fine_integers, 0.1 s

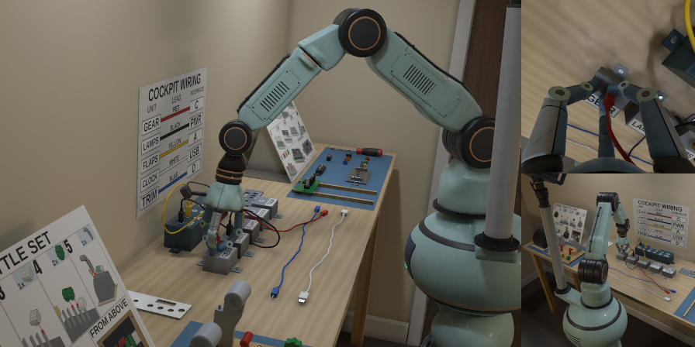R 519 257 51, 7 16 -98, 3 -99 -16, 13, tips 0 -23 147, 10 2 143, -9 -1 142. Base. Camera 95 1558 636, 24 -93 -29, -96 -27 7
51855,25682,5091,-29761,-432,-1089,1267,0,-2322,14696,1026,168,14282,-927,-147,14190,0,0,0

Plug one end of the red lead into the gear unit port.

51742,25571,4488,-29935,-441,-1064,38,0,-2429,14783,126,-32,13882,-127,-247,13890,-10,2,0
